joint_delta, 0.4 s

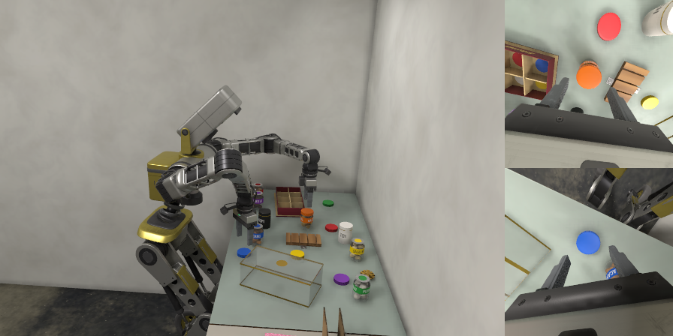R joints 124 19 -131 131 100 -50 -129, 291 -84 76, 0 0 -100, -72 70 0, 73. L joints 90 42 -85 87 89 -94 -118, 501 218 133, 0 0 -100, 29 -96 0, 72. Torso joints 317. Base. Camera 680 -1537 938, -23 91 -35, 97 25 2

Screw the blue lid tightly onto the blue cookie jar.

R477505501498473494512500 L501497500496500499499500 B500500500
